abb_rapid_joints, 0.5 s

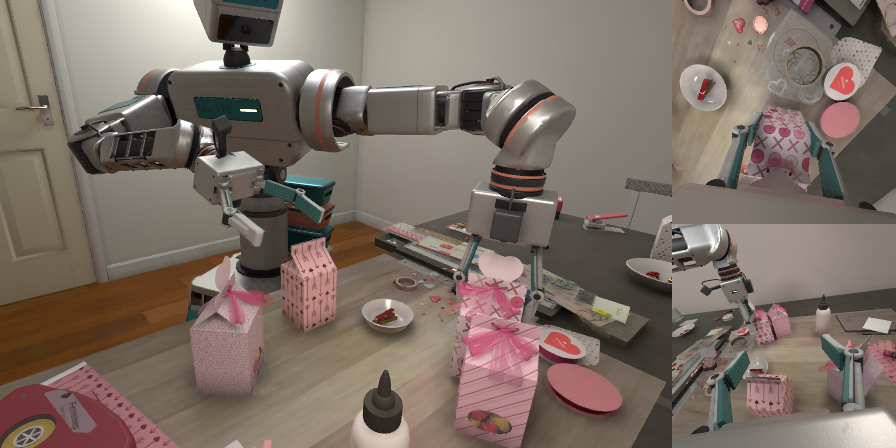R joints 89 -15 -80 73 -136 35 10, 560 400 943, 24 91 -34, 97 -26 0, 118. L joints -44 97 57 80 129 -108 23, 506 702 842, -1 0 -100, 13 99 0, 72. Torso joints 174. Camera 1026 663 1133, -87 -35 -33, -38 92 3
T_ROB_R: MoveAbsJ [88.6,-14.6,-80.0,72.8,-136.5,34.8,10.4], vmax, fine, tool0;
T_ROB_R: g_MoveTo 118.2;
T_ROB_L: MoveAbsJ [-44.1,97.5,57.2,79.7,128.6,-108.3,23.3], vmax, fine, tool0;
T_ROB_L: g_MoveTo 71.6;
Set_torso [174.3];

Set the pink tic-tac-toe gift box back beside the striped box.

T_ROB_R: MoveAbsJ [88.5,-14.6,-80.0,72.8,-136.4,34.8,10.4], vmax, fine, tool0;
T_ROB_L: MoveAbsJ [-45.1,97.2,56.7,79.8,127.7,-105.9,22.0], vmax, fine, tool0;
T_ROB_L: g_MoveTo 68.7;
